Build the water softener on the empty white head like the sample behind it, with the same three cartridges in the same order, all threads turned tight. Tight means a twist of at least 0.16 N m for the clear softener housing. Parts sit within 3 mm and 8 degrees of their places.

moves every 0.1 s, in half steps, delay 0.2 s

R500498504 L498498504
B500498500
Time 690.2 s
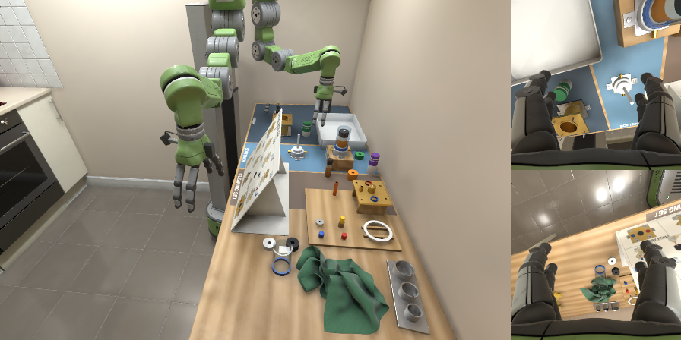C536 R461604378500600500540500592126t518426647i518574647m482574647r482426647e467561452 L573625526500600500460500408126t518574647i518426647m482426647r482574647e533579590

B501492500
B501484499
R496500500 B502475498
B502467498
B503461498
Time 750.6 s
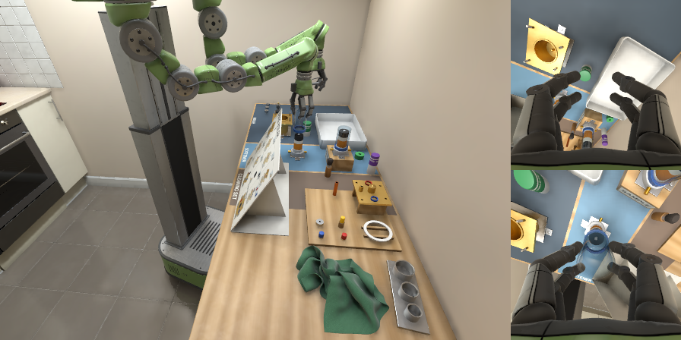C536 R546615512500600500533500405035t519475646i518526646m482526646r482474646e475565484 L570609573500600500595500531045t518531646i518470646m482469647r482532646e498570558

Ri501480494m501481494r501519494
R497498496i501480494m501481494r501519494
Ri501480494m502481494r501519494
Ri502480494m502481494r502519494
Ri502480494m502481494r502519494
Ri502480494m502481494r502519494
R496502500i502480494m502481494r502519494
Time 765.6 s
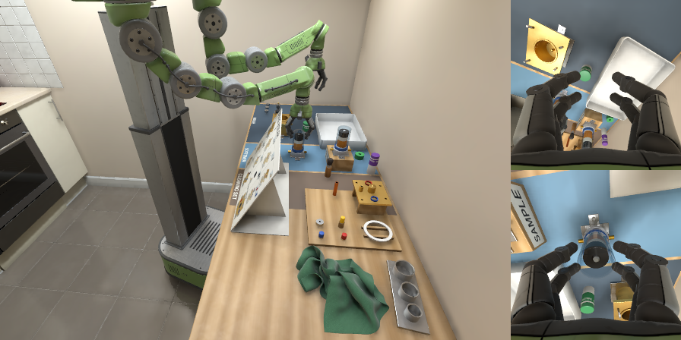C536 R546640511500600500401500511051t518466646i518533646m482534646r482466646e474580483 L570609573500600500595500531045t518531646i518470646m482469647r482532646e498570558

R496498498500386500500
R496496498500384500500
R496498498501386498500
R496498498501384498500
R496498498500386500500
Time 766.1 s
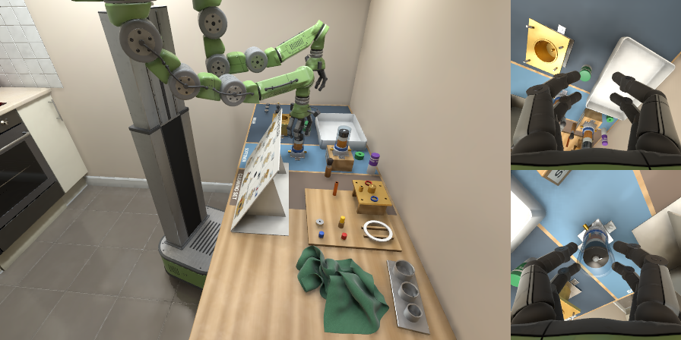C536 R546640511500600500440500420051t518466646i518533646m482534646r482466646e474578483 L570609573500600500595500531045t518531646i518470646m482469647r482532646e498570558

R498496499500384500500
R496498498500388500500
R496498498500406500500
R496498498500430500500
R497498501500460500500
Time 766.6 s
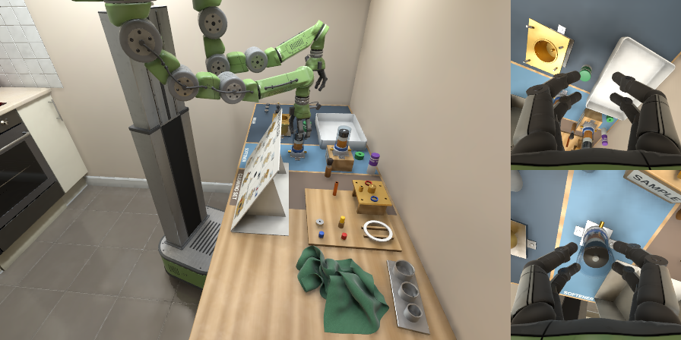C536 R546640511500600500536500407051t518466646i518533646m482534646r482466646e474576483 L570609573500600500595500531045t518531646i518470646m482469647r482532646e498570558

hold
hold
hold
Rt500504500i500496500m500495500r500504500
hold
Rt500504500i500496500
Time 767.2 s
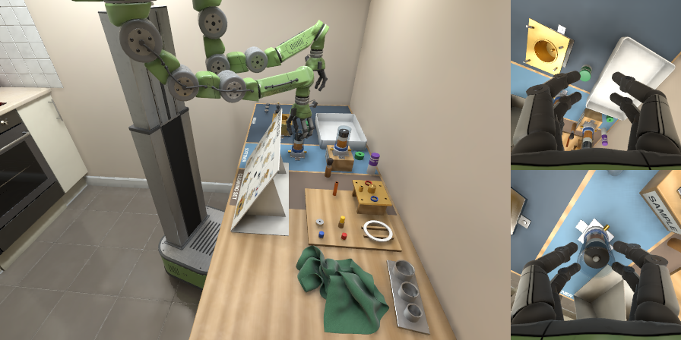C536 R546640512500600500557500418051t518466646i518533646m482534646r482466646e474575483 L570609573500600500595500531045t518531646i518470646m482469647r482532646e498570558

Rt500504500i500496500m500495500r500504500
R496498498t500504500i500496500m500495500r500504500
R496498498500504500500t500504500i500496500m500499500r500504500
R496498498500526500500t501500500i500500501r500500501
R496498498500552500500t500505499i500493499m500491498r500507499
R496500498500582500500t500510497i500485496m500483495r500515496
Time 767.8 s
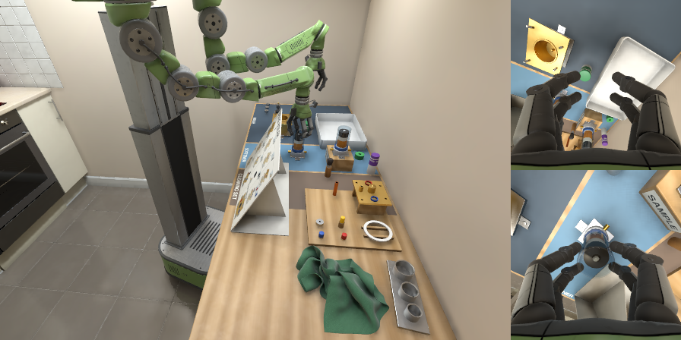C536 R546640512500600500555500416040t518472647i518528646m482529647r482472646e474575483 L570609573500600500595500531045t518531646i518470646m482469647r482532646e498570558

R496500498501602498500t500514496i500480493m500478493r500520493
R496498498501612498500r500519494
R496498498500616500500i500482494m500481494
R498498499500616500500
R498498499500614500500
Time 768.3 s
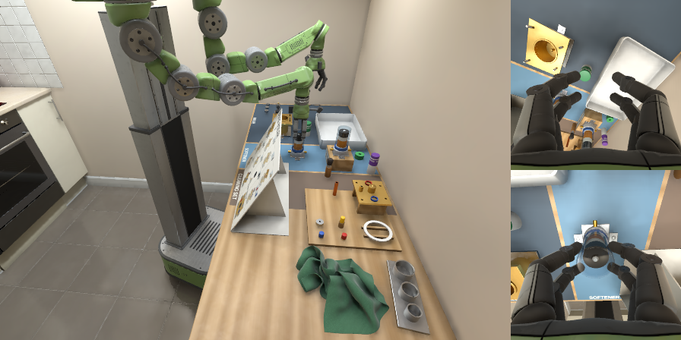C536 R546641511500600500476500403036t519474646i518526646m482526646r482474646e473577483 L570609573500600500595500531045t518531646i518470646m482469647r482532646e498570558

R498498499500616500500
R498498499500616500500
R498498499500614500500
R498498499500614500500
R498498499500616500500
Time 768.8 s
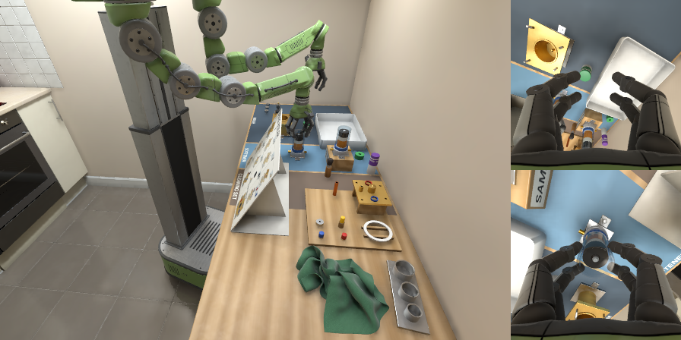C536 R546641511500600500404500471036t519474646i518526646m482526646r482474646e474579483 L570609573500600500595500531045t518531646i518470646m482469647r482532646e498570558

R498498499500616500500
R496498498500616500500
R496498498500614500500
R498498499500614500500
R496498498500616500500
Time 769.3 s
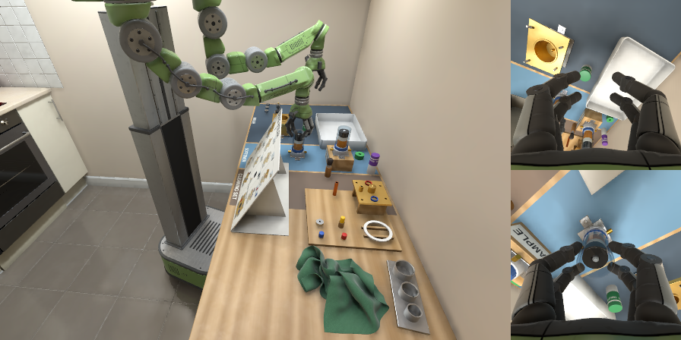C536 R546641512500600500426500567036t519474646i518526646m482526646r482474646e474581483 L570609573500600500595500531045t518531646i518470646m482469647r482532646e498570558

R496498498500616500500
R496500498500616500500
R496500498500616500500
R496498498500614500500
R496500498501616498500
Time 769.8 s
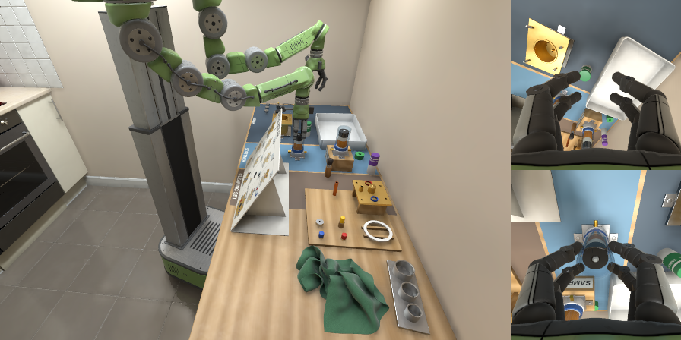C536 R546641512500600500520500598036t519474646i518526646m482526646r482474646e474582483 L570609573500600500595500531045t518531646i518470646m482469647r482532646e498570558

R496500498501612498500
R496498498500594500500
R496500498502570501500
R496500498500540500500
R496498498500514500500
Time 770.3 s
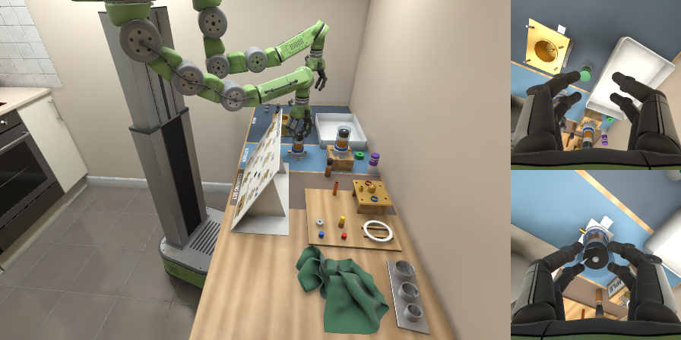C536 R546641512500600500591500542036t519474646i518526646m482526646r482474646e474583483 L570609573500600500595500531045t518531646i518470646m482469647r482532646e498570558

hold
hold
R496498498501500498500t500506499i501491498m501491498r501510498
Rt500501500i500499500m500499500r500501500
Rt500499500i500501500m500501500r500499500
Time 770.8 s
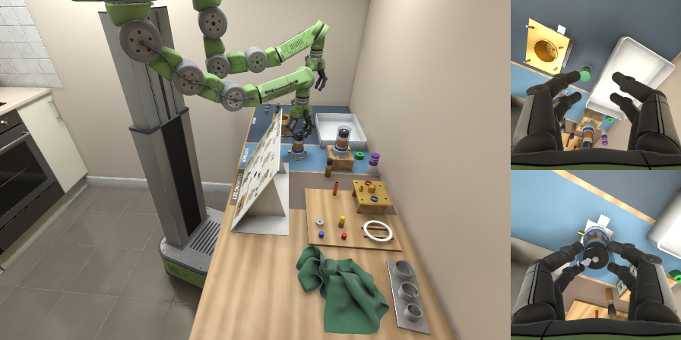C536 R546641512500600500595500531036t519474646i518526646m482526646r482474646e474583483 L570609573500600500595500531045t518531646i518470646m482469647r482532646e498570558

Rt500498500i500501500m500501500r500498500
R496500498500496500500t500498500i500502500m500501500r500498500
R496500498500490500500t500497500i500502500m500502500r500497500
R496498498500470500500t500495500i500506500m500506500r500495500
R498498499500446500500i500506500m500506500
R498498499500418500500i500504500m500504500
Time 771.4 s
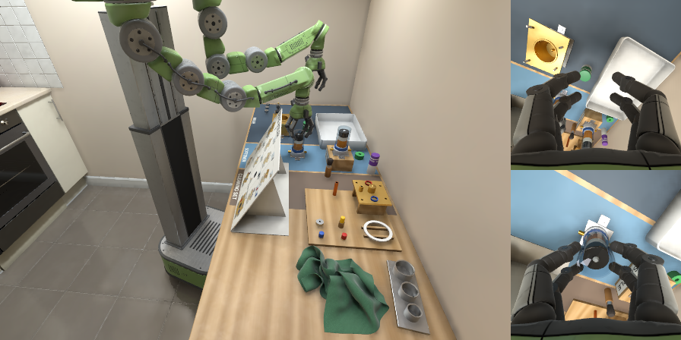C536 R546641511500600500594500533041t519471646i518529646m482529646r482471646e474584483 L570609573500600500595500531045t518531646i518470646m482469647r482532646e498570558

R496498498500398500500t499499500
R496496498500388500500
R496498500500386500500
R497498501501384498500
R496498498501384498500
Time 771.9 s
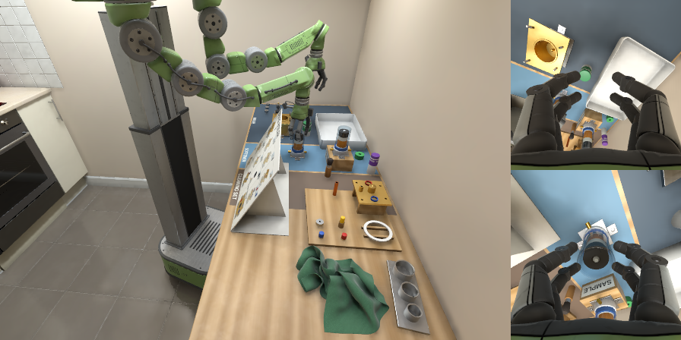C536 R546641511500600500546500589051t518467646i518534646m482534646r482467646e474583483 L570609573500600500595500531045t518531646i518470646m482469647r482532646e498570558

R496498498500386500500
R496498498498386499500
R497498501498386499500
R496498498500386500500
R496498498500384500500
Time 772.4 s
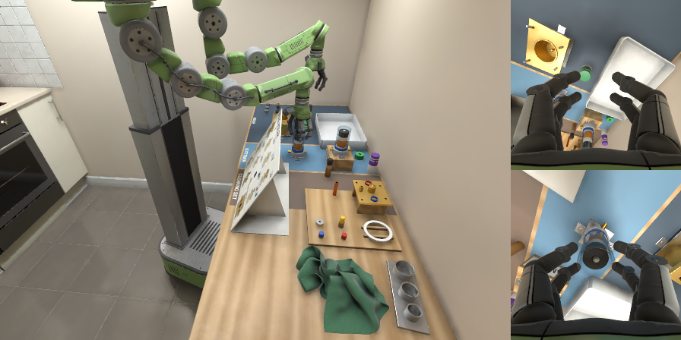C536 R546641511500600500447500585051t518467646i518534646m482534646r482467646e474582483 L570609573500600500595500531045t518531646i518470646m482469647r482532646e498570558

R496498498500384500500
R496498498500384500500
R498498499500386500500
R498498499500386500500
R496496500501386498500
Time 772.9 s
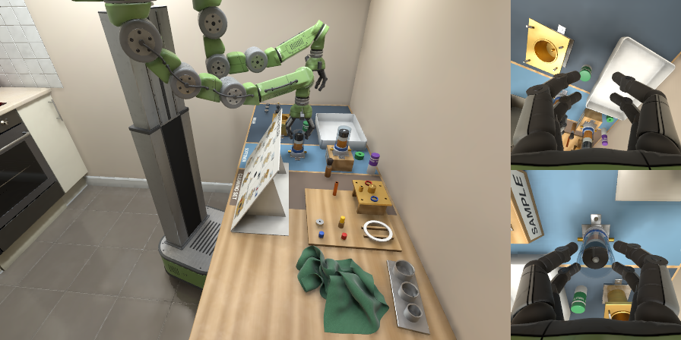C536 R546641511500600500400500498051t518467646i518534646m482534646r482467646e474580483 L570609573500600500595500531045t518531646i518470646m482469647r482532646e498570558

R496496500501384498500
R496498498500386500500
R496498498500386500500
R498498499500386500500
R496498498500384500500
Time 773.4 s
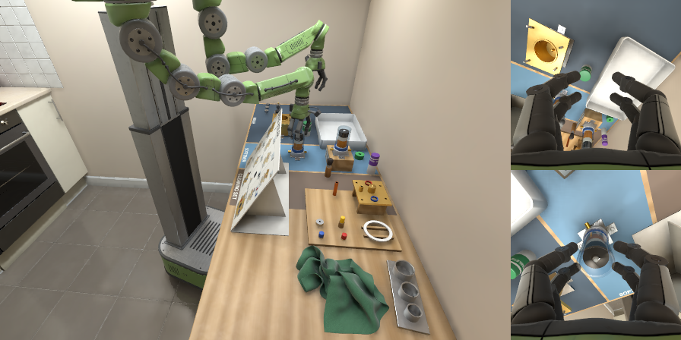C536 R546641512500600500450500413051t518467646i518534646m482534646r482467646e474578483 L570609573500600500595500531045t518531646i518470646m482469647r482532646e498570558

R496498498500388500500
R496498498501406498500
R496498498501428498500
R496498498500460500500
hold
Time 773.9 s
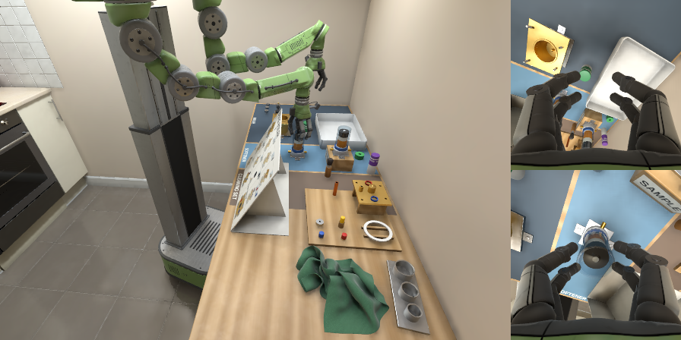C536 R546641511500600500544500410051t518467646i518534646m482534646r482467646e474575483 L570609573500600500595500531045t518531646i518470646m482469647r482532646e498570558

R498498499500498500500
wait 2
Rt500502500i500497500m500498500r500502500
Rt500504500i500495500m500495500r500505500
Rt500504500
Rt500504500i500495500m500495500r500505500
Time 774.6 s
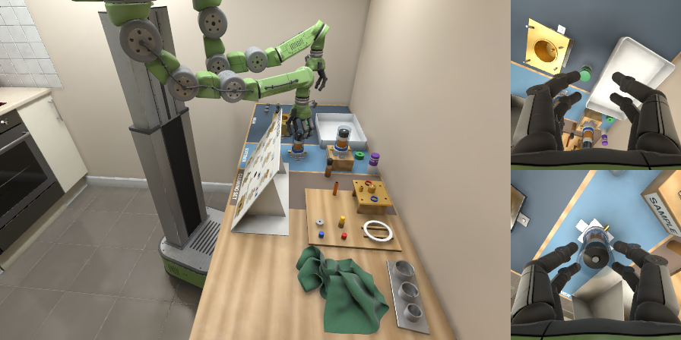C536 R546641511500600500560500420051t518467646i518534646m482534646r482467646e474575483 L570609573500600500595500531045t518531646i518470646m482469647r482532646e498570558

R496498498500502500500t500504500i500495500m500495500r500505500
R496498498500506500500t500504500i500495500m500495500
R496498498500524500500t501500500i500499500m500499500r500501500
R496498498500548500500t500505499i500492498m500492498r500508498
R496500498500574500500t500511497i500485496m500485496r500516496
